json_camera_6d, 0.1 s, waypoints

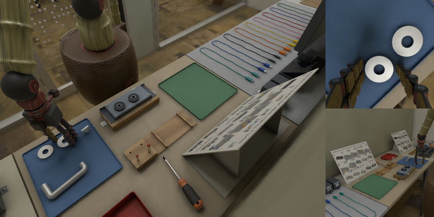R -373 114 731, 1 63 77, -99 -7 8, 63. Base. Camera 1479, -1 -63 -77
{"arm": {"position": [-0.373, 0.114, 0.731], "rotation": [-0.103, 0.771, -0.628, -0.995, -0.071, 0.075], "gripper": 0.063}, "base": [0.000, 0.000, 0.000]}

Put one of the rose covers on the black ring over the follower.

{"arm": {"position": [-0.373, 0.114, 0.731], "rotation": [-0.106, 0.772, -0.627, -0.994, -0.071, 0.081], "gripper": 0.042}, "base": [0.001, 0.000, 0.000]}
